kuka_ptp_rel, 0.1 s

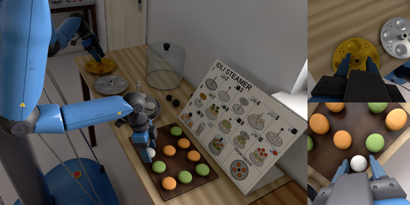R joints 2 -26 114 -10 -76 39, 314 -263 29, 20 -18 -96, -64 -77 1, 60. L joints 55 -3 97 30 -96 -92, 359 421 63, 38 -32 -87, -64 -77 0, 46. Torso joints 731. Base. Camera 16 -785 744, 39 68 -63, 88 -47 5

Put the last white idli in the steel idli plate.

R: GRIP(38.5)
